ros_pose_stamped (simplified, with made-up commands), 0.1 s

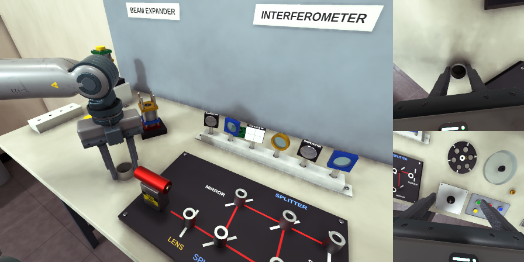R 365 -373 240, 0 0 -100, 0 -100 0, 128. L 392 355 15, 0 0 -100, 77 -63 0, 45. Base. Head 23 35. Camera 134 35 397, 76 32 -57, 39 -92 0
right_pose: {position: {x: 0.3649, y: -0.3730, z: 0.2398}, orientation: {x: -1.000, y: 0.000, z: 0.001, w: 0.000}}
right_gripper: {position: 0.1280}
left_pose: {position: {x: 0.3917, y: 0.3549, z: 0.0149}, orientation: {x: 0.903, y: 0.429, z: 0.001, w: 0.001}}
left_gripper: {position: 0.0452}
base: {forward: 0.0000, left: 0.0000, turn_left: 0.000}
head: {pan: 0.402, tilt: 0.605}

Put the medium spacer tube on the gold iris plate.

right_pose: {position: {x: 0.3650, y: -0.3730, z: 0.2397}, orientation: {x: -1.000, y: 0.000, z: 0.001, w: 0.001}}
left_pose: {position: {x: 0.3917, y: 0.3547, z: 0.0251}, orientation: {x: 0.903, y: 0.429, z: 0.001, w: 0.001}}
left_gripper: {position: 0.0388}
base: {forward: 0.0000, left: 0.0002, turn_left: 0.000}
